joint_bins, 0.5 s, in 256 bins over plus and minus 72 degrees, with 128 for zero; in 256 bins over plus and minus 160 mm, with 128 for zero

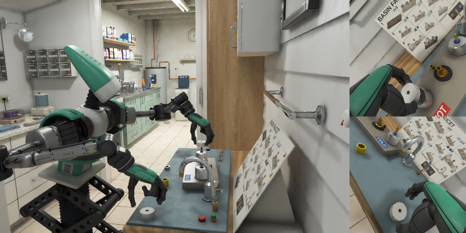R joints 121 104 -98 124 94 -61 -5, 450 -366 62, 1 0 -100, 90 43 1, 65, tips 15 7 124, 24 87 126, 7 87 126, -10 41 66, -21 39 59. L joints 99 44 -67 110 62 -85 47, 572 99 131, 3 3 -100, -97 25 -2, 39, tips 15 -18 124, 24 -72 125, 6 -72 125, -10 -43 56, -22 -42 51. Torso joints 143. Base. Camera 713 -1161 470, -20 96 -17, 98 20 -2

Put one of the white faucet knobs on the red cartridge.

128 128 128 128 128 128 128 172 128 128 128 128 128 128 128 128 128 128 128 128 128 128 128 124 129 126 130 124 131 129 65 128 128 128 128 128 128 128 128 128 128 128 128 128 128 128 128 128 128 128
